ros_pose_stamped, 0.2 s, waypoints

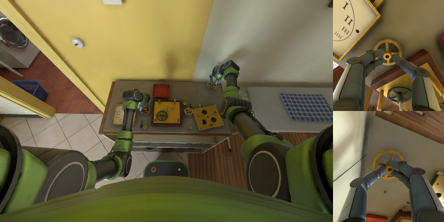R 744 -363 69, 0 0 -100, -92 -39 0, 7, tips 0 -13 144, 12 11 147, -12 11 146. L 531 153 55, -1 6 -100, 69 -72 -6, 21, tips 0 19 145, 12 -18 147, -12 -18 147. Base. Head 0 63. Camera 99 -1 863, 45 0 -89, 0 -100 0
right_pose: {position: {x: 0.7436, y: -0.3630, z: 0.0685}, orientation: {x: 0.833, y: -0.553, z: -0.001, w: 0.000}}
right_gripper: {position: 0.0068}
right_thumb: {thumb_x: 0.0000, thumb_y: -0.0126, thumb_z: 0.1445}
right_index: {index_x: 0.0115, index_y: 0.0112, index_z: 0.1467}
right_middle: {middle_x: -0.0115, middle_y: 0.0112, middle_z: 0.1464}
left_pose: {position: {x: 0.5306, y: 0.1525, z: 0.0546}, orientation: {x: -0.928, y: -0.371, z: -0.005, w: 0.032}}
left_gripper: {position: 0.0206}
left_thumb: {thumb_x: 0.0000, thumb_y: 0.0192, thumb_z: 0.1451}
left_index: {index_x: 0.0115, index_y: -0.0185, index_z: 0.1465}
left_middle: {middle_x: -0.0115, middle_y: -0.0184, middle_z: 0.1470}
base: {forward: 0.0000, left: 0.0000, turn_left: 0.000}
head: {pan: 0.001, tilt: 1.099}

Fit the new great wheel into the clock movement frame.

right_pose: {position: {x: 0.7434, y: -0.3630, z: 0.0691}, orientation: {x: 0.833, y: -0.553, z: -0.001, w: 0.000}}
right_gripper: {position: 0.0000}
right_thumb: {thumb_x: 0.0000, thumb_y: -0.0070, thumb_z: 0.1422}
right_index: {index_x: 0.0115, index_y: 0.0046, index_z: 0.1444}
right_middle: {middle_x: -0.0115, middle_y: 0.0055, middle_z: 0.1444}
left_pose: {position: {x: 0.5170, y: 0.1231, z: 0.0944}, orientation: {x: -0.959, y: -0.284, z: -0.005, w: 0.025}}
left_gripper: {position: 0.0207}
left_thumb: {thumb_x: 0.0000, thumb_y: 0.0193, thumb_z: 0.1450}
left_index: {index_x: 0.0115, index_y: -0.0186, index_z: 0.1465}
left_middle: {middle_x: -0.0115, middle_y: -0.0178, middle_z: 0.1470}
base: {forward: 0.0001, left: 0.0001, turn_left: 0.000}
